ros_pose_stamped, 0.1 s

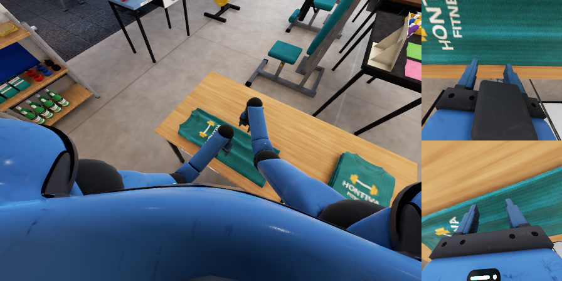R 602 -143 87, 0 0 -100, -57 -82 0, 58. L 417 -14 89, 0 0 -100, -57 -82 0, 58. Base. Camera 91 9 885, 43 6 -90, 15 -99 0
right_pose: {position: {x: 0.6024, y: -0.1427, z: 0.0874}, orientation: {x: -0.954, y: 0.299, z: 0.000, w: 0.001}}
right_gripper: {position: 0.0584}
left_pose: {position: {x: 0.4174, y: -0.0142, z: 0.0886}, orientation: {x: 0.954, y: -0.300, z: 0.000, w: 0.002}}
left_gripper: {position: 0.0584}
base: {forward: 0.0000, left: 0.0000, turn_left: 0.000}

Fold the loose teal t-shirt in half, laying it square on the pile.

right_pose: {position: {x: 0.6027, y: -0.1425, z: 0.0872}, orientation: {x: -0.954, y: 0.299, z: 0.000, w: 0.001}}
left_pose: {position: {x: 0.4176, y: -0.0140, z: 0.0885}, orientation: {x: 0.954, y: -0.300, z: 0.000, w: 0.002}}
base: {forward: -0.0077, left: -0.0244, turn_left: 0.090}
